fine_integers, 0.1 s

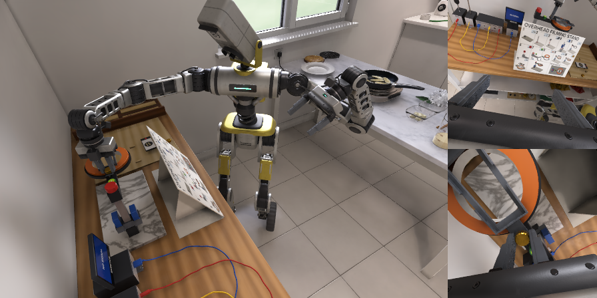R 553 -410 263, 0 1 -100, -31 95 0, 24. L 327 237 380, 40 -70 -59, -84 -54 8, 110. Base. Camera 1060 166 849, -74 -21 -64, -23 97 -5
55338,-40977,26309,-5010,31009,78,2431,32729,23699,38005,21628,-11221,10352,11000,0,0,0

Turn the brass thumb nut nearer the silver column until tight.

55395,-41007,26213,-5056,31035,-5,0,32756,23685,37998,21629,-11220,10347,11000,-3,-3,-5
